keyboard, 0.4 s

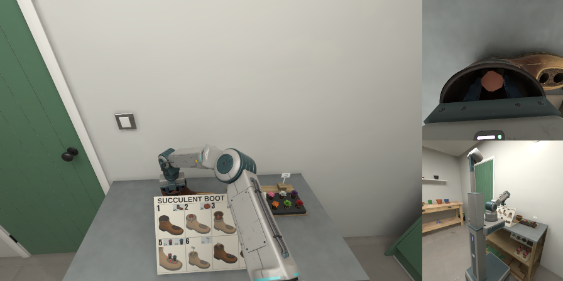R -176 723 623, 0 100 0, 99 0 15, 49. Base. Camera 822, 0 55 84, 100 0 0

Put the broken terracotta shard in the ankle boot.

> z15
